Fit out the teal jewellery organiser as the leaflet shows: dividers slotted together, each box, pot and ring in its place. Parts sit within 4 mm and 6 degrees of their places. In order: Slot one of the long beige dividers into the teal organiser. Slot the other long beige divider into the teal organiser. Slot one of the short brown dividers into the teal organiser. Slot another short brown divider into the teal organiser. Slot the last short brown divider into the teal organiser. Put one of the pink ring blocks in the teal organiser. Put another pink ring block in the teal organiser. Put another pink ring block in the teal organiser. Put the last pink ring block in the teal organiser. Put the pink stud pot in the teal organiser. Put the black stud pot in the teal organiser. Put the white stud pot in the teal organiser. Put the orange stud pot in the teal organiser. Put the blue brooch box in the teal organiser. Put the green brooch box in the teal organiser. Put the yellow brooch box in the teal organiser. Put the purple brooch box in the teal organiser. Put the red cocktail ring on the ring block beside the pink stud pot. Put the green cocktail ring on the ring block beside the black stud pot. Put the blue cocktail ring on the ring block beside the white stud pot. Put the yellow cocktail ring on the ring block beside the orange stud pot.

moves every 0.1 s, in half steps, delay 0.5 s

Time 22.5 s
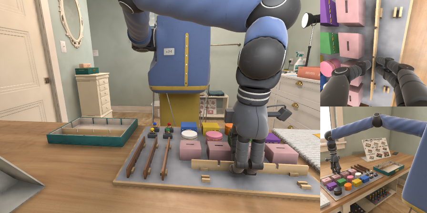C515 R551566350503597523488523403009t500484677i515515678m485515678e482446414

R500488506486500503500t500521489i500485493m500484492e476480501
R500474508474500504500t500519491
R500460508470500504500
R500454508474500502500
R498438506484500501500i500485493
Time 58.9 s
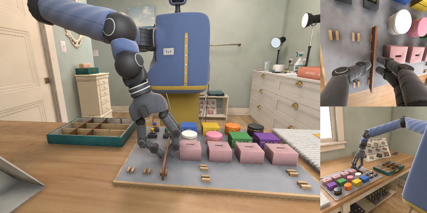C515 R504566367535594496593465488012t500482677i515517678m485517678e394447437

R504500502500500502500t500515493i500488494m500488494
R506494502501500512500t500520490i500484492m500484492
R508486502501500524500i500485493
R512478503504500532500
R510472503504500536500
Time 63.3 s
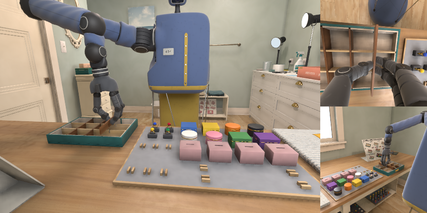C515 R449558421513599505598488484000t500489676i515511677m485510677e358435478

R500500500496500500500e496500506
R496502498492504500500
R498504502492504500500
R502502502492502500500
R504500500496504502500
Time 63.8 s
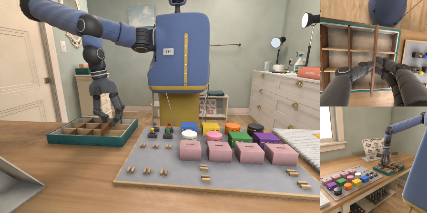C515 R449560421513599505599487489000t500489676i515511677m485510677e358435478

R506498502498506502500
R510498499498506500500
R508500502
R502502502500500500500
R500506504500496500500
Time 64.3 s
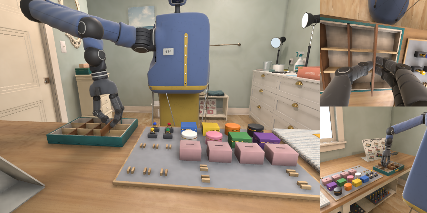C515 R449561421513599499598487488000t500489676i515510677m485510677e357436480

R500508504
R500508504
R502508502
R502508502
R502508502
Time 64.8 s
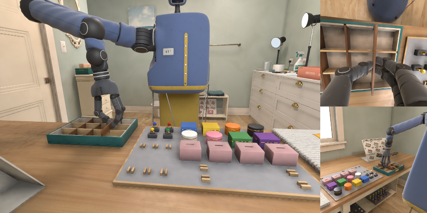C515 R450561421512599499598488485000t500489676i515510677m485510677e357436479

R502508502
R502508502
R502508502
R502508502
R502506502t500512495i500492497m500491497
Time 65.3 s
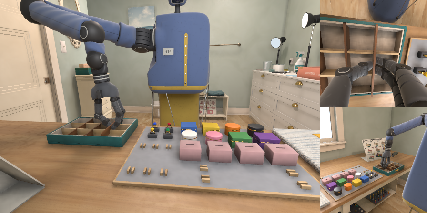C515 R450565421512599499598488486000t500489676i515510677m485510677e356438479

R502502502t500502499i500498499m500498499
Rt500499500i500501500m500501500
Rt500497500i500502500m500502500
Rt500497500i500503500m500503500
Rt500497500i500503500m500503500
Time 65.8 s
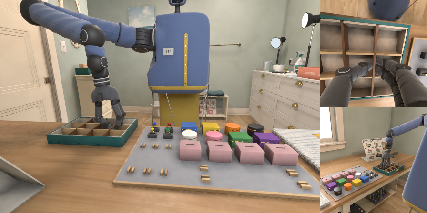C515 R450567421512599499598487486000t500489676i515510677m485510677e356440478

Rt500497500i500503500m500503500
Rt500497500
Rt500497500i500501500
hold
hold
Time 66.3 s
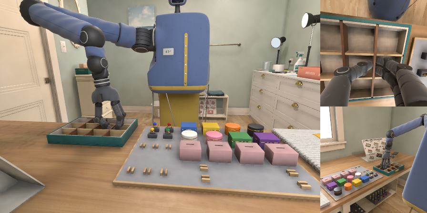C515 R450568421512599499598487486005t500486676i515514677m485513678e356440478

hold
R500480500e498488506
R502458500e501474510
R510434497500496500500t500500501m500501500
R521424491500488502500t500495501i500506500m500506500
R550444471500472504500t500487500i500514500m500514500
R579474451502454504500t500479500i500522500m500521500e575466413
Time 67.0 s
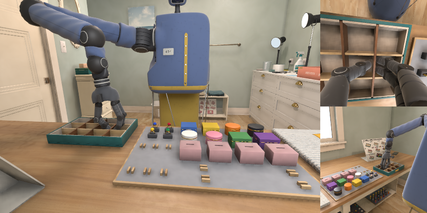C515 R449567421512599499598487486011t500482675i515516677m485516678e356439478

R593492441500446504500t500480500i500521500m500521500e592470400
R595496440498444504500m500514500e597476404
R593498444498444504500i500507500e597482412
R593498446496446504500e597486420
R593498444496446504500e600488426
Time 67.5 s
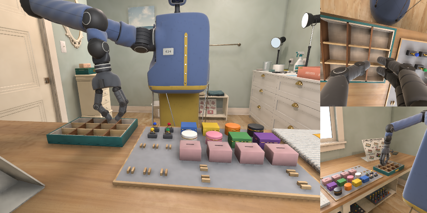C515 R455553418512599499599488497022t500477676i515521677m485521678e361431475

R593496444496446502500e602488434
R593498444496446502500e603490440
R591498442494446502500e603490446
R591498445494446502500e601488454
R591498447494446502500e602492460
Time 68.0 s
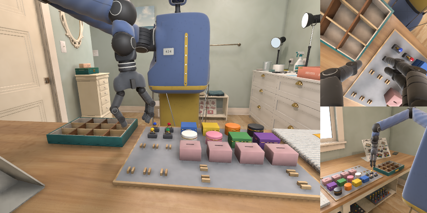C515 R482553399506600504585493552062t500457676i515542678m485542678e395422444

R585496449494450500500e592496466
R574496456494458500500e579496475
R552496469494468500500e557498483
R537498480496478498500e535502490
R523498487498488498500
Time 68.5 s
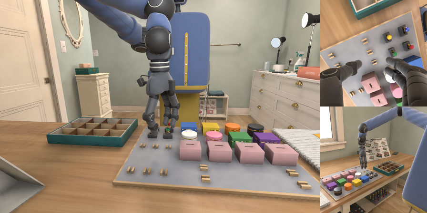C515 R504553384501600504551496586062t500457676i515542678m485542678e418419432

R512498493498494500500
R508496498498496500500
R506498500
hold
R502498502
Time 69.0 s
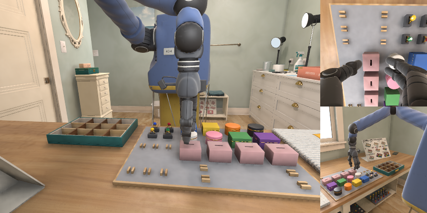C515 R522553373500600501516499599062t500457676i515542678m485542678e440417425

hold
hold
hold
R502508502
R500520500
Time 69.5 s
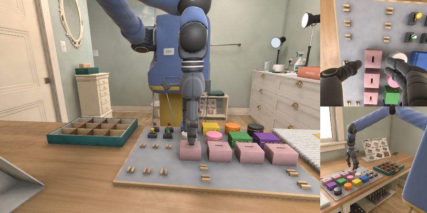C515 R523553372500600500514500599062t500457676i515542678m485542678e441417425

R500530500
R500530500
R500526500
R500520500t500504500i500496500m500496500
R502510502t500505500m500495500
R502502502i500496500
Rt500505500i500496500m500495500
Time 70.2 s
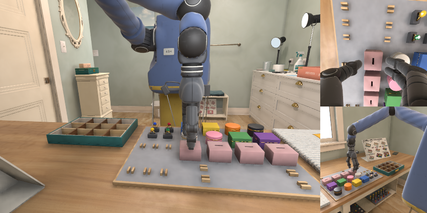C515 R523558372500600500514500599062t500457676i515542678m485542678e441421424

Rt500499500i500496500m500501500
Rt500503500i500498500m500498500
R502496502t500512497i500492498m500491498
R502480502t500520495i500487497m500485497
R502458502t500522494i500484497m500483496
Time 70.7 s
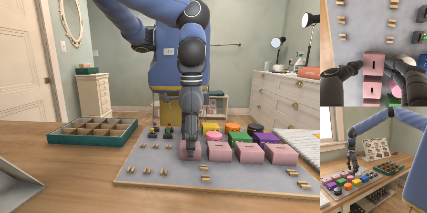C515 R523562371500600500514500599055t500460677i515538678m485538678e441423423

R498432504t500522494i500483497m500482496e499456516
R488418507500500502500e491448523
R455436517498500504500i500483496e461460526
R418468531498500504500e434476530
R400490534498500504500e420486533
R398498536498500504500e422490535
R400500536498500504500e422488539
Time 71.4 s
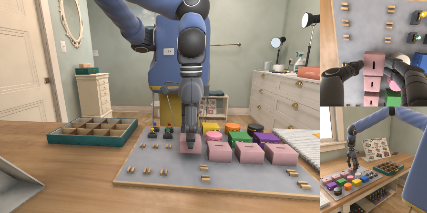C515 R522551372500600500514500599051t500463676i515537678m485537678e439414427

R400500538496500506500
R398498538496500506500
R398500536498500506500e424496545
R398500536498500504500e427496548
R400500536498500504500e413516551
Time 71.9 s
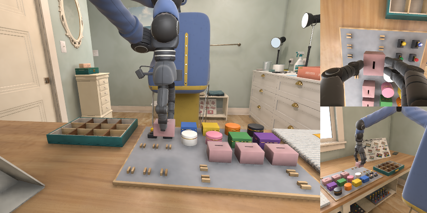C515 R498545380497600497514503599051t500463676i515537678m485537678e417408437

R398500538498500506500e405538552
R396500536496500506500
R398498536496500506500
R400498538498500506500e432508562
R400500536498500506500e434508566
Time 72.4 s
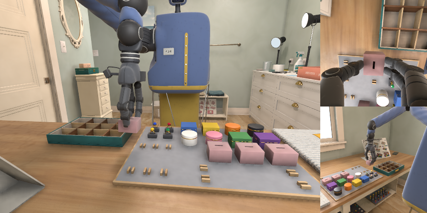C515 R472546389493600494514507599051t500463676i515537678m485537678e400406449

R400500536496500506500e436512570
R398500536496502506500e432518576
R400498536496502506500e433526578
R408500534498500506500e430554572
R420502529498500504500
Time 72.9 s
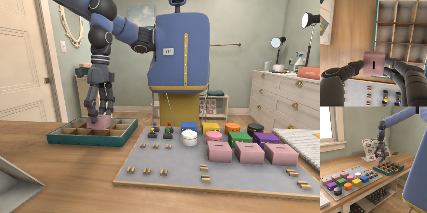C515 R440547400489599491513510599051t500463676i515537678m485537678e373412470

R441508522498500504500
R465512514
R486512507
R496508502
R500504502
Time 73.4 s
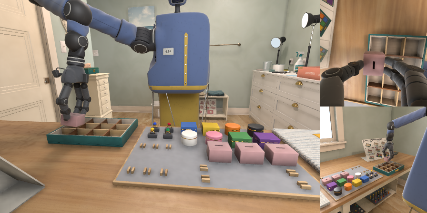C515 R413547410485598488513514598051t500463676i515537678m485537678e354421492

R500502502
hold
hold
hold
hold
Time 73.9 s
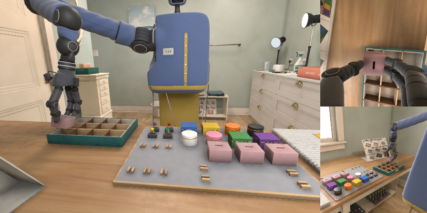C515 R406551412484598488512514598051t500463676i515537678m485537678e351424495

hold
R502502500500502502500
R500508498
R500512500
R502512502
R506508506502500498500
R508502506504500496500
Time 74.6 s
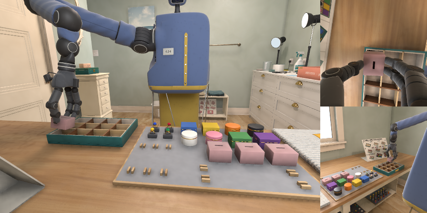C515 R405552412483598488513514598051t500463676i515537678m485537678e352424494

R502502502509500487500
R494506494515500481500
R492514492515500479500e485534509
R494516492511500483500e484546505
R494518496506500492500e488538503
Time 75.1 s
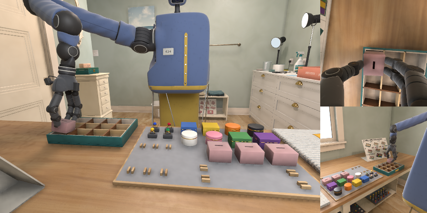C515 R406555412485598489513513598051t500463676i515537678m485537678e352426493

R498514500t500516496i500487497m500487497
R502504502500500500500t500506499i500496499m500495499
Rt500499500i500501500m500501500
R502498500t500498500i500502500m500502500
Rt500497500i500503500m500503500
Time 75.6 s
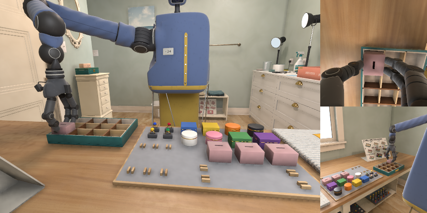C515 R404560411499600500514500599051t500463676i515537678m485537678e349434495

Rt500497500i500503500m500503500
hold
Rt500498500
hold
hold
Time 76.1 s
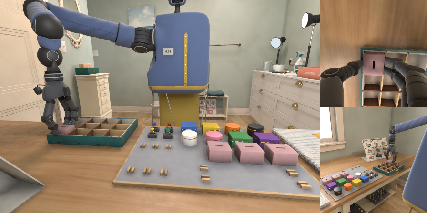C515 R404561411499600501514499599056t500460676i515539678m485539678e349435494

R504478502
R510460499t500499500i500501500m500501500
R538456492
R567464484e528476458
R591478475e538480438
R602490470e548484425
R607498472e552490423
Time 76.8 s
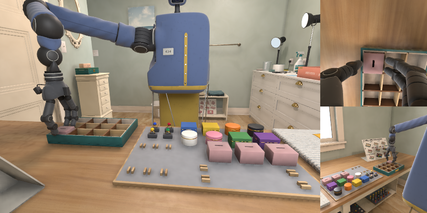C515 R404558411500600500514500599061t500458676i515541678m485541678e349433495

R607498474e556492425
R607498474e558494426
R606496472e560496428
R606496472e562500430
R606498472500498498500e564502432
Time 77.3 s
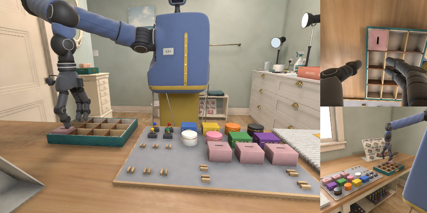C515 R422552405499600501514500599062t500457676i515542678m485542678e357428482

R606498472e566500436
R607498474e570502438
R607496472e575504439
R607496472e577506441
R607498472e577506445
